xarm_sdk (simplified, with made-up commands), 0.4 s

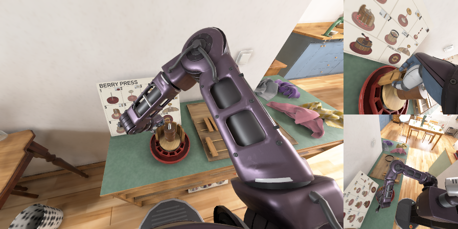R 458 -4 935, -2 -15 -99, 86 -50 6, 19, tips 13 18 105, 13 63 106, 5 37 57, -8 35 51, -18 34 45. Base. Camera 129 -16 1381, 67 -13 -74, -19 -98 0
arm.set_servo_cartesian([457.8, -4.5, 935.2, 176.4, 8.1, 59.4])
arm.set_gripper_position(198)
arm.move_thumb(12.7, 18.4, 104.9)
arm.move_index(12.8, 63.0, 105.6)
arm.move_middle(5.4, 36.5, 57.3)
arm.move_ring(-8.3, 34.6, 50.9)
arm.move_little(-17.9, 33.8, 45.5)
base.move(0.0, 0.0, 0.0)

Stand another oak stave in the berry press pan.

arm.set_servo_cartesian([457.8, -5.0, 942.4, 176.4, 8.1, 59.4])
arm.set_gripper_position(210)
arm.move_thumb(12.8, 16.1, 104.3)
arm.move_index(12.8, 63.8, 105.2)
arm.move_middle(5.4, 36.5, 62.2)
arm.move_ring(-8.3, 33.8, 55.2)
arm.move_little(-17.8, 33.8, 47.8)
